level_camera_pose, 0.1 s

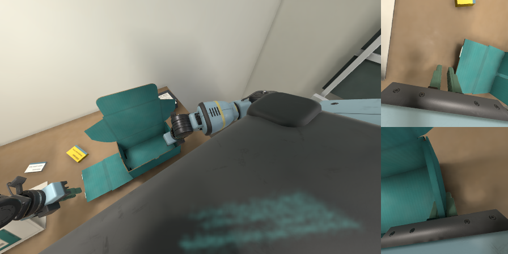R -87 563 331, -27 93 25, 83 9 55, 9. L -445 542 88, 6 94 34, 80 -25 54, 15. Base. Camera 586, 0 80 60, 100 0 0
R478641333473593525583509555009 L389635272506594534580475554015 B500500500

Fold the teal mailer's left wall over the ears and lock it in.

R478641333473593525583509555004 L389637272506594534580475554015
